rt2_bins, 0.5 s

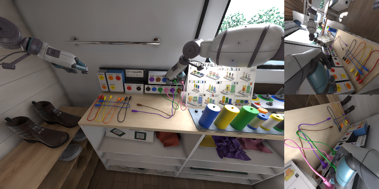R 863 -239 131, 42 -38 -82, 8 92 -38, 1, tips 25 43 132, 27 73 134, 8 56 78. L 756 335 254, 64 -6 -76, 9 100 0, 14, tips 24 -34 133, 26 -83 135, 8 -54 93. Base. Head 0 35. Camera 263 0 455, 81 0 -58, 0 -100 0

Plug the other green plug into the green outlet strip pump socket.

0 130 128 128 128 128 128 254 129 135 124 130 121 123 128 128 128 128 128 128 128 128 128 225 128 128 128 128 128 128 128 128 128 128 128 128 128 128
